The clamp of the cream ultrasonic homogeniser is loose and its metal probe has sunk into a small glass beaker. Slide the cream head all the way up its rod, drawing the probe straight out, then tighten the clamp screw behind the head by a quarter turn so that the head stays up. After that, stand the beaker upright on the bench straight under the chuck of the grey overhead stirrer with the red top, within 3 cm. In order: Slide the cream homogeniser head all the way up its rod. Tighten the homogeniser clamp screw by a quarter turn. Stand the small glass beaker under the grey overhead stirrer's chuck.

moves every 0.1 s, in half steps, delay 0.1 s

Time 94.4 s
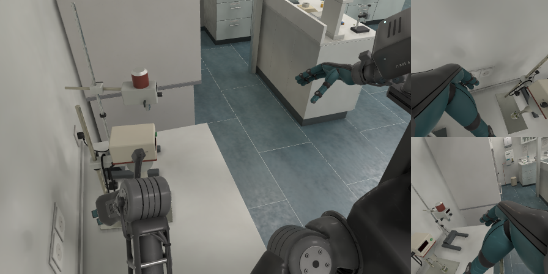C540 R575628454424565491486497599096t515488623i521606624m504606625r487607622e690651435 L453649366512573567595472514096t515512623i521394624m504394625r487393622e488670274

hold
Lt500501499i500498499
Lt500508497i500491496m500495498r500498499
Lt499515492i500485492m500486492r500491495
Lt501520487i500479486m500484489r500485490
Lt501517486i500482485m500485488r500483488
Lt500510491
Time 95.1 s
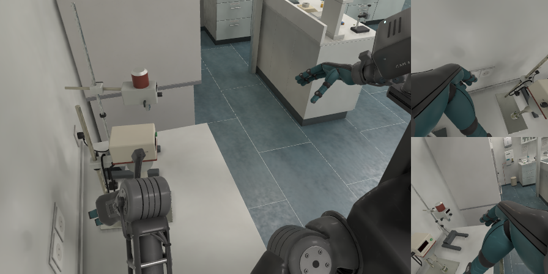C540 R575628454424565491486497599096t515488623i521606624m504606625r487607622e690651435 L453649366512573567595472514096t515523618i521385620m504385620r487387618e488670274

Lm500492494r500492494
Lt499501498r500495495
hold
Rm500498500 Lr500498498
Ri498500500m500481499r500489501
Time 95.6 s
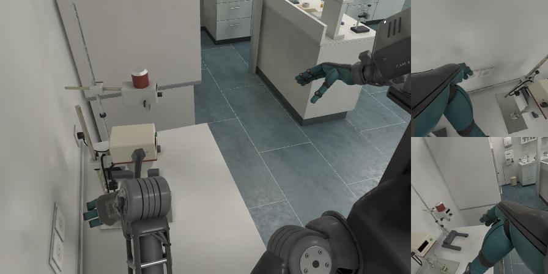C540 R575628454424565491486497599096t515488623i521606624m504606625r487607622e690651435 L453649366512573567595472514096t515536606i521371607m504370609r487370605e488670274

Ri496500500m500456485r500458494
Ri495500500m502445462r502437467
Rm502460457r503450448
Ri498500500m502483470r502479458
Rr501497480
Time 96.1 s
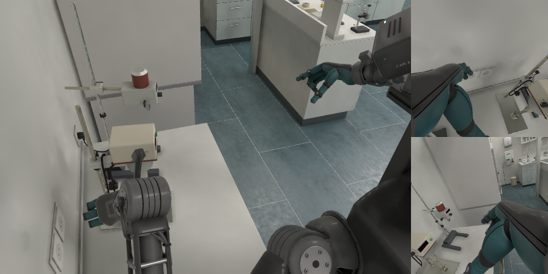C540 R575628454424565491486497599073t515488623i516604624m505547590r489543590e690651435 L453649366512573567595472514096t515536606i521371607m504370608r487369604e488670274

Rm500499494r500499493
Rm500500495r500500495
R500494500 L500494500
R500482500e500482500 L500482500e500482500
R500464500e500464500 L500464500e500464500
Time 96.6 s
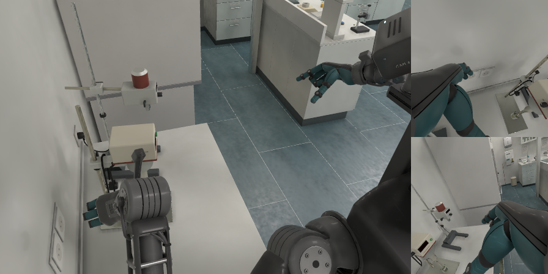C540 R575628454424565491486498599072t515488623i515605624m506543575r490540567e689650436 L453649366512573567595472514096t515536606i521371607m504370608r487369604e488670274

R500448500e499450502 L500450500e499452502
R500446500e496450502 L500446500e495450503
R500450500e499452502 L500450500e496452502
R500458500e500458500 L500458500e500458500
R500460500e500458500 L500460500e500460500
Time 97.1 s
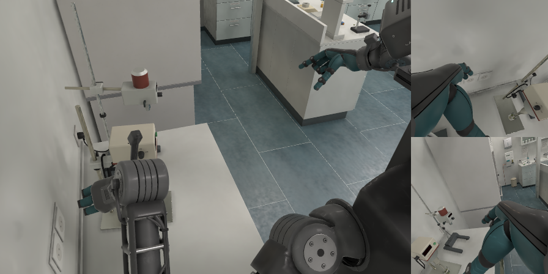C540 R575616454424565491486497599072t515488623i515606624m506543574r490540566e689639436 L453637366512574567595472514096t515536606i521371607m504370608r487369604e487659275

R500464500e501462498 L500464500e504462498
R500478500e504472498 L500478500e509472495
R500494500
hold
hold
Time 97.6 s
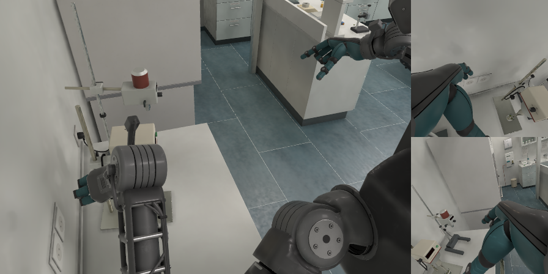C540 R575609454424565491486497599072t515488623i515606624m506543574r490540566e690632435 L453630366512573567595472514096t515536606i521371607m504370608r487369604e488651274

hold
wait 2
R501502498501500498500
R501506496501498496500e506488499
R502510494502498491500e511474499
R505516494504498485500e517462498
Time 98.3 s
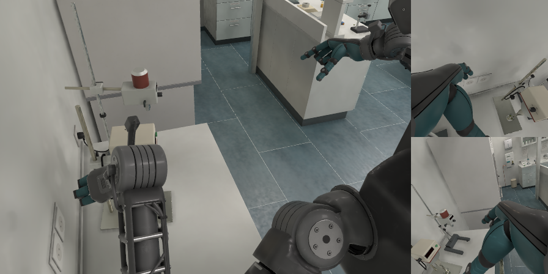C540 R575610454425566491485497599072t515488623i515606624m506543574r490540566e690631435 L453630366512573567595472514096t515536606i521371607m504370608r487369604e488652274

R509522492507496482500e521458496
R515530494506496479500e527448491
R524534499503498477500e534444486 Le502496497
R533534503501502476500e538434481
R543542506500504474500e541442477
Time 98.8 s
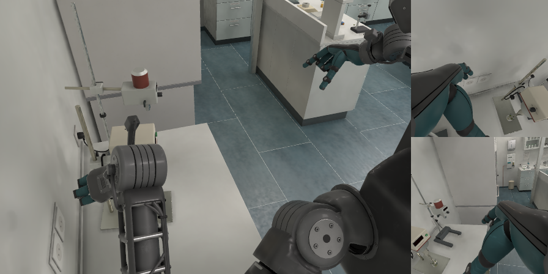C540 R578616453437577492483496598072t515488623i515606624m506543574r490540566e696619434 L453630366512573567595472514096t515536606i521371607m504370608r487369604e488651274

R555536511499504476500e549438467
R564538515496506476500e550444463
R573536517493510479500e549446457
R576532517491512483500e549454455
R577528515490514487500e549462452
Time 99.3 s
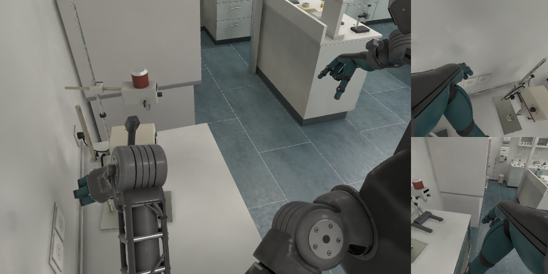C540 R593627456453588493487501599072t515488623i515606624m506543574r490540566e708605426 L453630366512573567595472514096t515536606i521371607m504370608r487369604e488651274

R575526511490514490500e547470451
R571522508488512493500e542480454
R563518507488512496500e536484457
R554516502488510498500e533492462
R546514500489508501500e526496467
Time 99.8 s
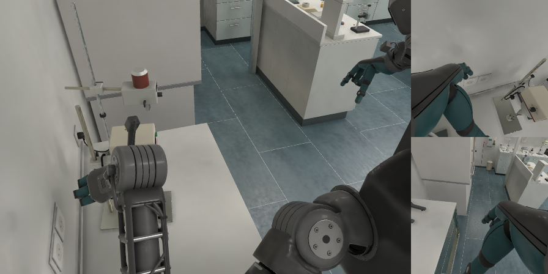C540 R612633458459590489499512599072t515488623i515606624m506543574r490540566e720598414 L453630366512573567595472514096t515536606i521371607m504370608r487369604e488651274

R537512499490508503500e521502473
R526508500493506502500e512500482
R515504497e507498488
R508502499497502500500
hold
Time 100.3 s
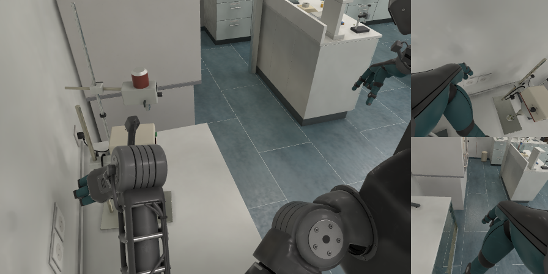C540 R620636458457589485504518598072t515488623i515606624m506543574r490540566e725598407 L453630366512573567595472514096t515536606i521371607m504370608r487369604e488651274

hold
hold
B501500500
B509500500
B524500500
B540500500
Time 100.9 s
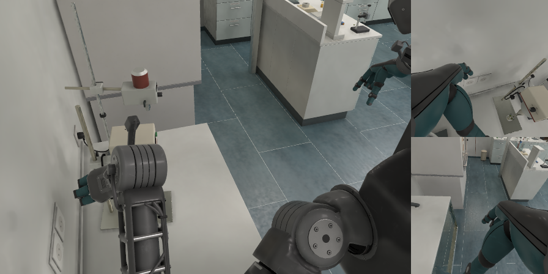C540 R620636458457589485505519598072t515488623i515606624m506543574r490540566e725598408 L453630367512574567595472514096t515536606i521371607m504370608r487369604e488651275

B551500500
B554500500
B549500500
B537500500
B520500500
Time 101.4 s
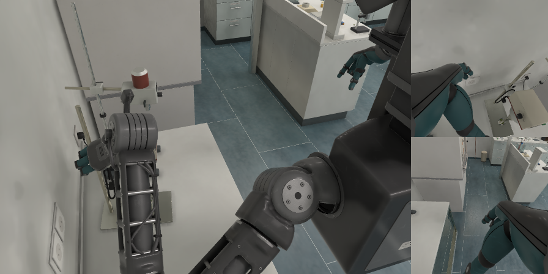C540 R614636481457589485505519598072t515488623i515606624m506543574r490540566e718598430 L447630390512573567595472514096t515536606i521371607m504370608r487369604e481651297

B506500502
B501500507
B503500513
B508500520
B512499527
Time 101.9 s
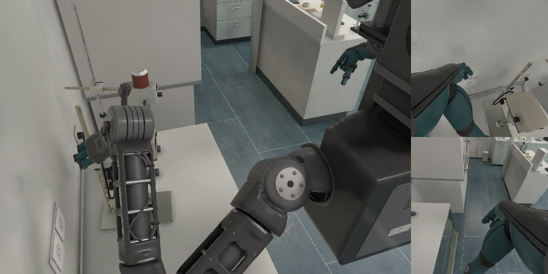C540 R610636487457589484503519598072t515488623i515606624m506543574r490540566e715598438 L444630392511574567595472516096t515536606i521371607m504370608r487369604e481651301

B515499534
B518499541
B522499547
B525497552
B528495557
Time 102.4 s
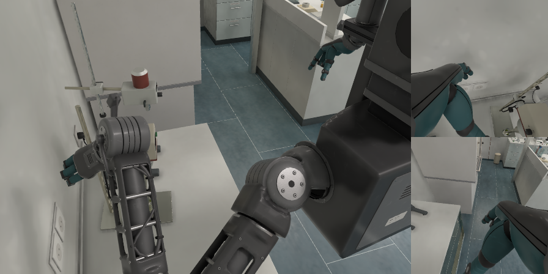C540 R594636494459589479493519598072t515488623i515606624m506543574r490540566e703598460 L440630382503573568593472526096t515536606i521371607m504370608r487369604e487651294

B531494563
B535493568
B538490572
B540486576
B542483580
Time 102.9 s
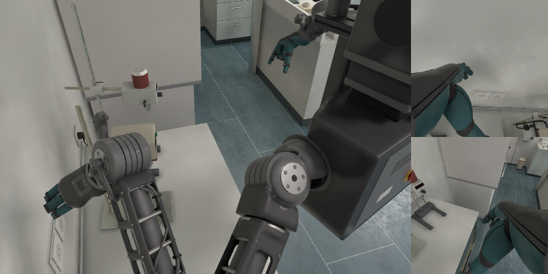C540 R559636507465589470469519593072t515488623i515606624m506543574r490540566e675598498 L436630362487573567584472547096t515536606i521371607m504370608r487369604e502651288

B544480583
B545477586
B545473588
B545469589
B544465590
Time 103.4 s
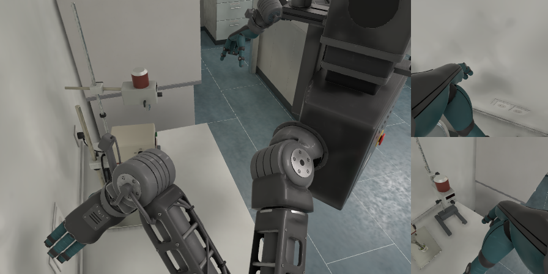C540 R518636517475589461444519580072t515488623i515606624m506543574r490540566e632598541 L443630342468573560566472569096t515536606i521371607m504370608r487369604e527651290

B543462591
B540459592
B537457591
B534455590
B530454588
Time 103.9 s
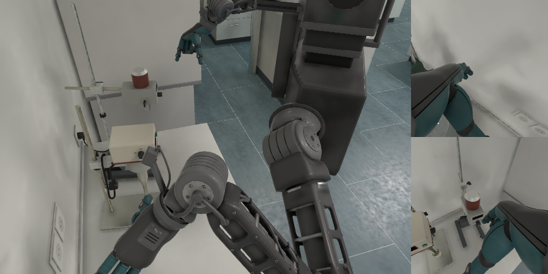C540 R479636518489589455421519558072t515488623i515606624m506543574r490540566e579598577 L464630329451573547541472587096t515536606i521371607m504370608r487369604e560651306

B526454587
B522455584
B518456581
B515458577
B512461574
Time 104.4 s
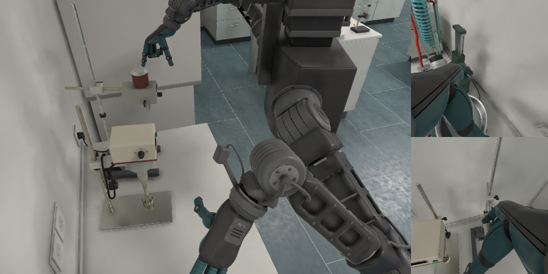C540 R452636511503589454407519532072t515488623i515606624m506543574r490540566e530598598 L494630326439573530513472595096t515536606i521371607m504370608r487369604e592651333

B508464570
B505466565
B504469559
B502473554
B501477549
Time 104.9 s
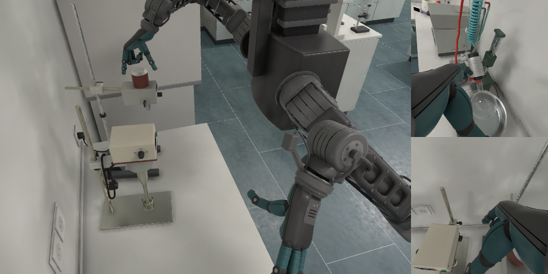C540 R438636500514589456402519509072t515488623i515606624m506543574r490540566e493598603 L523630330434573514490472596096t515536606i521371607m504370608r487369604e617651361

B500480543
B500483536
B499487530
B499490523
B499493517
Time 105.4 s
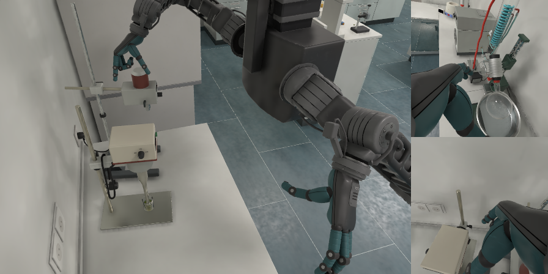C540 R434636492519589458402519496072t515488623i515606624m506543574r490540566e473598601 L541630335432573505477472593096t515536606i521371607m504370608r487369604e631651379

B500496509
hold
hold
hold
hold
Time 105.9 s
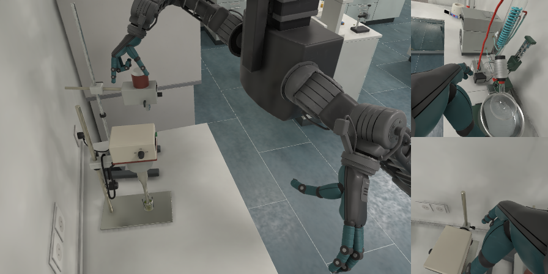C540 R433636489521589459402519492072t515488623i515606624m506543574r490540566e469598600 L547630336432573502473472592096t515536606i521371607m504370608r487369604e634651383

hold
B500500508
B500500521
B500500531
B500500528
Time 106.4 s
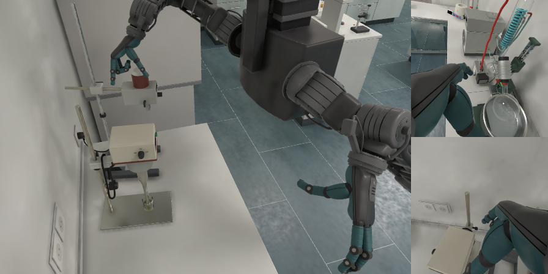C540 R433636485522589460403519488072t515488623i515606624m506543574r490540566e467598598 L552630336432573500470472591096t515536606i521371607m504370608r487369604e636651385

hold
hold
hold
hold
hold
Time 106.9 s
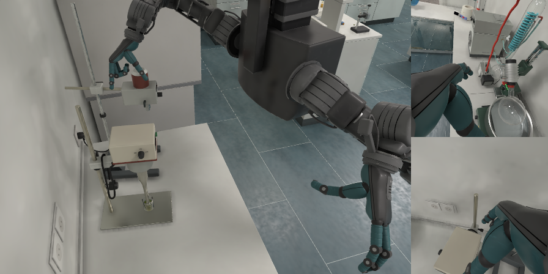C540 R434636480524589461403519485072t515488623i515606624m506543574r490540566e462598593 L558630336432573498467472590096t515536606i521371607m504369608r487369604e641651389

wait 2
L496504499500502500500
L490508500502506501500
L483514499502510504500
L476518499502512504500
L469524501502516507500
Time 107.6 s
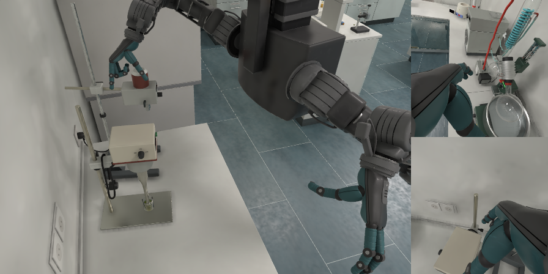C540 R434636480524589461403519485072t515488623i515606624m506543574r490540566e462598593 L556632336431572502472471591096t515536606i521371607m504369608r487369604e641652389

L462528503504520508500
L456534504504522511500e489522504
L448538505503524512500e488526503
L443542508503526515500e486528504
L437544511503528515500e486526504
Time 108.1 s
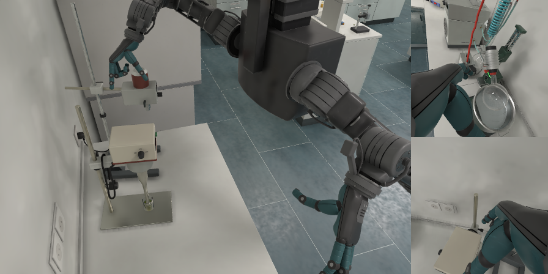C540 R434636480524589461403519485072t515488623i515606624m506543574r490540566e462598593 L544640337427566517492467594096t515536606i521371607m504369608r487369604e639656390

L432544515502530520500
L428546520503530522500
L424548524504528527500
L421548529503528528500
L416548535502526532500
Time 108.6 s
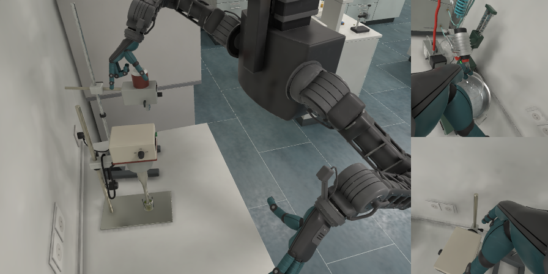C540 R434636480524589461403519485072t515488623i515606624m506543574r490540566e462598593 L526651343423551539523465591096t515536606i521371607m504369608r487369604e636663391

L415548540501524534500
L414546544503522535500
L415546550503518535500e470540515
L414544554501514537500e470538515
L414544560501510537500e468536515
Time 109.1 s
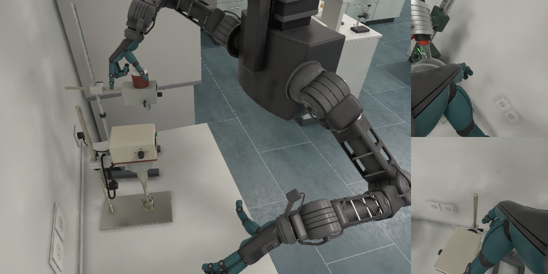C540 R434636480524589461403519485072t515488623i515606624m506543574r490540566e462598593 L504661355421526555549475583096t515536606i521371607m504369608r487369604e628672394

L415542562504506537500e465538515
L416542566504502534500e464536517
L421542570504500531500e462536516
L425542576503496528500e462532516
L428542581506494525500e462532516
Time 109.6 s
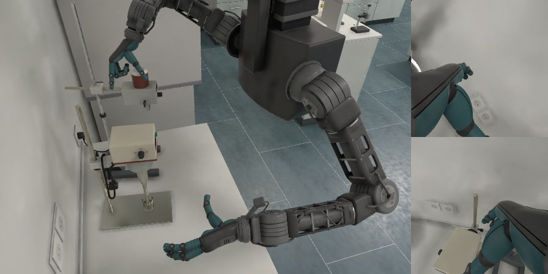C540 R434636480524589461403519485072t515488623i515606624m506543574r490540566e462598593 L483670371419500559558489581096t515536606i521371607m504369608r487369604e619681397

L432542586504490521500e461528517
L436542590505490517500e459526516
L442544592504490511500e460524514
L448546594502488507500e462522513
L456544598500488503500e463520511
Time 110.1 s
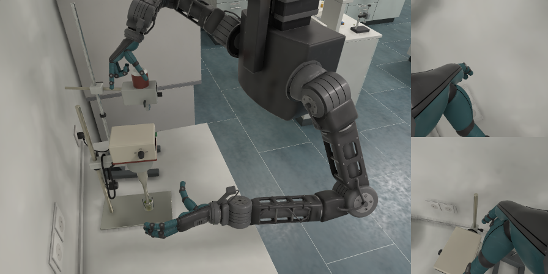C540 R434636480524589461403519485072t515488623i515606624m506543574r490540566e462598593 L466680394415485551552495585096t515536606i521371607m504369608r487369604e609689402

L463544601500490500500e463518511
L470544599500490497500e464516513
L477542599497490495500e466514511
L482540596496492492500e467512509
L488538595495494491500e468512511
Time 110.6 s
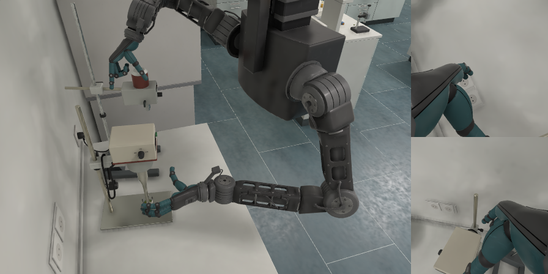C540 R434636480524589461403519485072t515488623i515606624m506543574r490540566e462598593 L457691419411487543544495590096t515536606i521371607m504369608r487369604e600694405

L493536589493496489500e470510509
L500534584493496489500e473508509
L503530577492496488500e477506507
L507528572492498488500e478504505
L509524563493500489500e481504505
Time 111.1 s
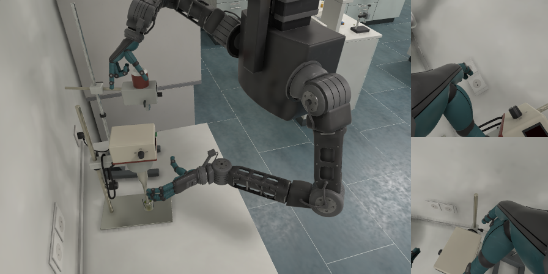C540 R434636480524589461403519485072t515488623i515606624m506543574r490540566e462598593 L457699438408496539539497592096t515536606i521371607m504369608r487369604e592696408

L510522554493500489500e483504505
L510520546493500492500e485504503
L509516537493500492500e488502503
L508512529e490502503
L507508521497500498500e493500502
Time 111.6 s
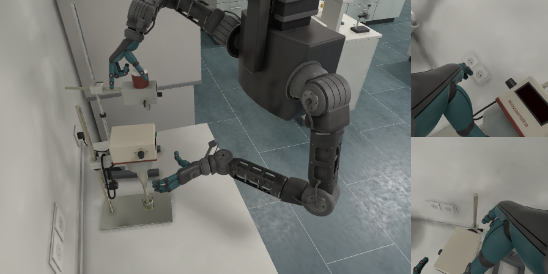C540 R434636480524589461403519485072t515488623i515606624m506543574r490540566e462598593 L459705451408506539539499592096t515536606i521371607m504369608r487369604e588697409

L504506511497500498500e496500502
Le497500500
L500500500
hold
hold
Rt500510502i500490502 L484500508t500493507i500510509m500511509r500511509
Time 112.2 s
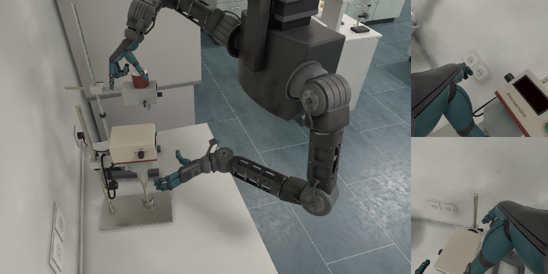C540 R434636480524589461403519485072t515488623i515606624m506543574r490540566e462598593 L460706454408509538539500592096t515536606i521371607m504369608r487369604e587697409

Rt500512501i500489501 L466502514t500488510i500512510m500513510r500512510
Rt500513501i500486501 L448502520i500512510m500513510r500512509
Rt500511500i500489500 L441502522t500492506i500512508m500512508r500512508
Rt500511500i500488500 L439502525t501495503i500506504m500506503r500505503
Rt500511500i500489500 L438504527t500496502i500506503m500505502r500505503
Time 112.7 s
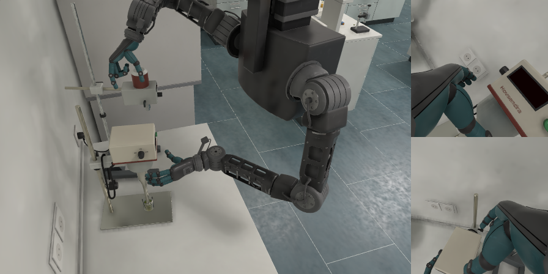C540 R434636480524589461403519485051t515501625i515591625m506543574r490540566e462598593 L452706457408509538539500592096t515525615i521383618m504383619r487382615e579699414

Rt500510500i500488500 L439504525t500496502m500502501
Rt500510500i500490500 L440504524t500496503m500500501
Rt500509500i500495500 L450502521t500496501i500506502m500504501r500501501
Rt500501499i500496499 L462502516t500504497i501500500m500501500
Rt501513497i502482496m500500498r500500498 L481502508t500496501i500499500e476496504
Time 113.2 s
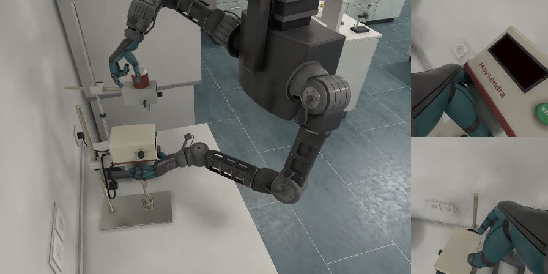C540 R434636480524589461403519485026t515517625i516574626m506543574r490540566e462598593 L437707464408509538539500592096t515518620i521390622m504389623r487389619e566699423

Rt500504499i500495499m500501500r500500499 L493500502t500499501i500497499m500498500
Rt501515497i501488497m500500498r500500498
Rt499496501i498509502m500500501r500500501
Lt501499500
R493502499t499492502 Li500505502m500506502r500505502
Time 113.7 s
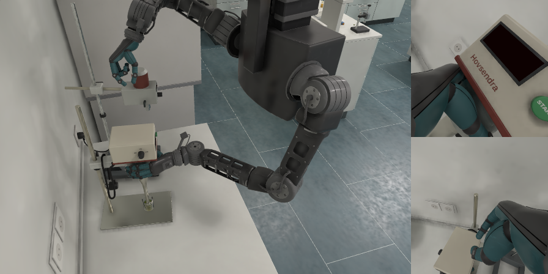C540 R434636480524589461403519485008t516530622i516562623m506543573r490540565e462598593 L433707465408509539539500592096t515517621i521390622m504389623r487389620e563698423

R477508500m500500501
R462514500 Lt500501500i500504502r500505502
R450518499500502500500 Li500498499m500505500r500504501
R444520499 Lm500505500r500505500
R442520500 Li500498499m500505500
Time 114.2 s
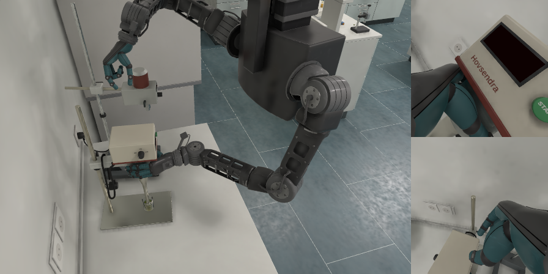C540 R427638480524589461403519485020t515522624i515571625m506543574r490540566e461599592 L433707465408509538539500592096t515517621i521393623m504396625r488395622e563698423

R442522500500502500500 Lm500506501r500504500
R442522500 Li500498500m500505501r500505500
R443522498e488496483 L500494500t500492502i500503501m500502500r500501500
R443524498500502503500 L500484500t500475505i499513503m500506500
R447526496 L499472502t501461504i499521504m500511500r500502500
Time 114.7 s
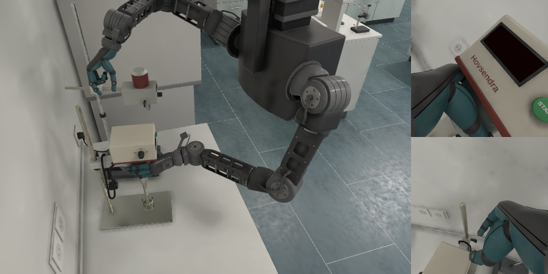C540 R414643480524589461403520486020t515522624i515571625m506543574r490540566e457600588 L433707465408509538539500592096t515517621i521390622m504401626r488402622e563698423

R450532496 L497460500t503461502i500519503m500515499r501510501
R452536493500502500500 L496446499t506462503i501519505m501520499r501512501
R453542491 L496438499t506458503i501521505m502517499r501507501
R459546488 L496438499500502500500r501507501
R463548489 L494436501r501507501
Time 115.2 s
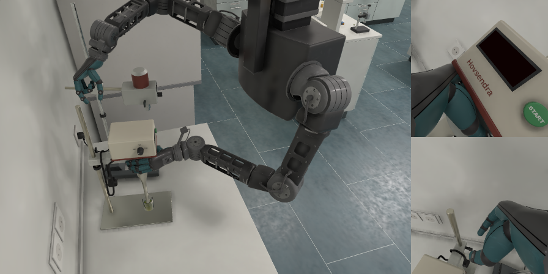C540 R400652478523589461403520487020t515522624i515571625m506543574r490540566e453600582 L434700465408508538538500592096t510509622i519395624m502402626r487400621e563699424

R470544489 L494440501
R477538490e489502481 L494452501
R486524492 L494468501
R491510495
hold
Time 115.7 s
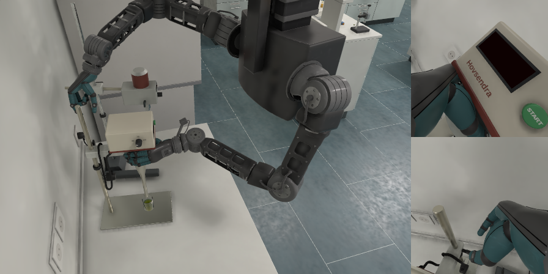C540 R394663476523589461403520487020t515522624i515571625m506543574r490540566e450602577 L434691465408508538538499592096t507511622i517395624m502401626r486400621e563699424

hold
R498498499
R498502499t500506500i500495500
R496522499t501511498i501491498m500500499r500500499
R494548498t500504500i500496500m500501500r501500500
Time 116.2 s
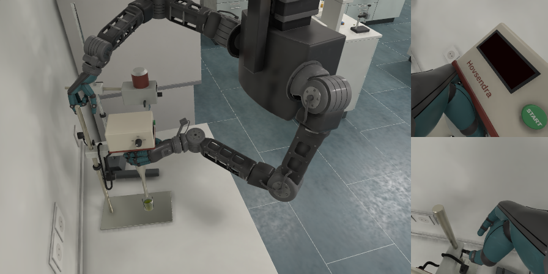C540 R394663476523589461403519487019t515523624i515570625m506543574r490540566e450602577 L434691465408507538538499592096t505511622i517395624m502401625r486399621e563699424

R492572497t501511497i501489497m500500499r500500499
R495582493t500497501i500503501m500500501r500500501
R497582490t501508498i501492498m500500499r500500499
R500574487t499495502i499505502m500500501r500500501e487516477
R502562484
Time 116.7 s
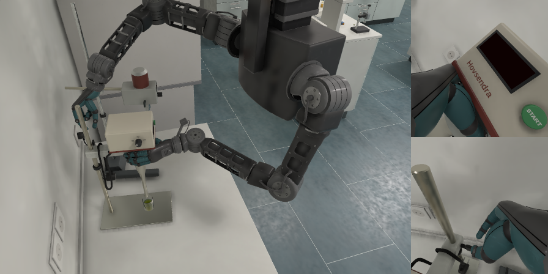C540 R393680474523589461403520487006t516532623i516562624m506544574r490540566e447608574 L434691465408507538538499592096t505511622i517395624m502401625r486399621e563699424

R505550481
R504538482
R503526487t500499500
R498512493
R497502498
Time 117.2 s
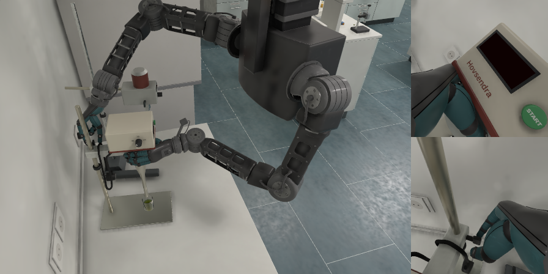C540 R395693471523589461403520487011t515528625i515565626m506544575r490540566e445611569 L434691465408507538538499592096t505511622i517395624m502401625r486399621e563699424

hold
hold
hold
hold
R493496499
